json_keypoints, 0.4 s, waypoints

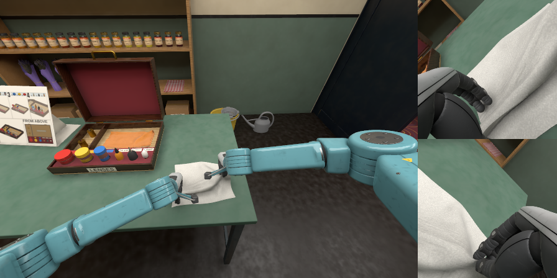R 504 -96 68, 0 0 -100, 100 0 0, 0, tips 13 41 122, 22 50 125, 4 51 126. L 465 83 15, 1 0 -100, -100 0 -1, 55, tips 15 -13 124, 21 -84 125, 4 -83 125. Base. Head -5 42. Camera 130 -7 595, 74 -6 -67, -9 -100 0
{"right": {"points": [503.7, -95.9, 187.7, 493.9, -95.9, 67.6, 513.9, -95.9, 67.7], "thumb": [13.2, 41.3, 122.1], "index": [22.1, 50.0, 125.2], "middle": [4.3, 51.0, 125.6]}, "left": {"points": [463.7, 83.0, 134.7, 427.0, 82.8, 14.4, 502.0, 83.0, 14.9], "thumb": [14.5, -13.3, 123.9], "index": [21.0, -84.0, 125.1], "middle": [4.0, -82.8, 124.7]}, "base": [0.0, 0.0, 0.000], "head": [-0.086, 0.734]}

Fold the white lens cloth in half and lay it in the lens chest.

{"right": {"points": [504.0, -95.9, 187.6, 494.1, -96.0, 67.6, 514.1, -95.9, 67.6], "thumb": [18.0, 65.1, 111.0], "index": [18.9, 31.1, 115.7], "middle": [5.0, 40.8, 120.3]}, "left": {"points": [459.6, 83.1, 130.6, 411.1, 83.0, 10.3, 509.3, 83.3, 10.9], "thumb": [15.5, 3.8, 123.9], "index": [21.0, -92.7, 125.2], "middle": [3.9, -95.2, 125.6]}, "head": [-0.084, 0.733]}
